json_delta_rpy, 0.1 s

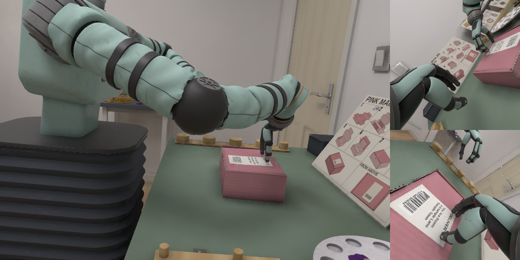R 525 -23 894, 1 2 -100, 8 100 2, 44, tips 12 11 104, 18 68 105, 4 68 105. L 453 215 939, 38 -22 -90, -77 46 -44, 26, tips 12 -20 104, 18 -58 105, 3 -58 105. Base. Camera 324 -799 1117, 0 98 -21, 100 1 8

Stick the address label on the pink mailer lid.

{"right": {"position": {"x": -0.6, "y": 0.7, "z": -4.4}}, "left": {"position": {"x": 0.0, "y": -0.2, "z": -0.3}}}
